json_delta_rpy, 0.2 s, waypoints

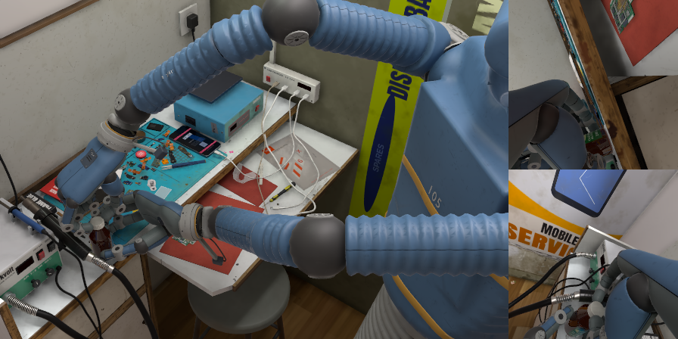R 865 -234 182, 0 0 -100, 92 38 0, 11, tips 23 49 175, 33 99 178, 11 72 101, -19 68 90. L 854 -236 112, 94 22 -26, -22 97 1, 44, tips 25 -37 198, 37 -107 199, 7 -108 199, -22 -105 194. Camera 729 769 1240, -18 -72 -67, -98 21 3

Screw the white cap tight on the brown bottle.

{"right": {"position": {"x": -0.2, "y": -1.4, "z": -0.3}, "rotation": {"roll": -0.1, "pitch": 0.0, "yaw": -0.8}, "grip": 0.08, "thumb": {"thumb_x": 0.3, "thumb_y": -1.6, "thumb_z": 0.0}, "index": {"index_x": -0.7, "index_y": 2.0, "index_z": 0.0}, "middle": {"middle_x": 0.0, "middle_y": 0.0, "middle_z": -0.1}, "ring": {"ring_x": 0.0, "ring_y": -0.8, "ring_z": 0.3}}, "left": {"position": {"x": 0.0, "y": 1.2, "z": 0.2}, "rotation": {"roll": -0.4, "pitch": -0.1, "yaw": 1.0}, "grip": 0.19, "thumb": {"thumb_x": 4.2, "thumb_y": -34.6, "thumb_z": -9.6}, "index": {"index_x": 0.0, "index_y": 19.1, "index_z": -5.6}, "middle": {"middle_x": 0.1, "middle_y": 7.7, "middle_z": -2.4}, "ring": {"ring_x": 0.4, "ring_y": 5.7, "ring_z": -1.5}}}
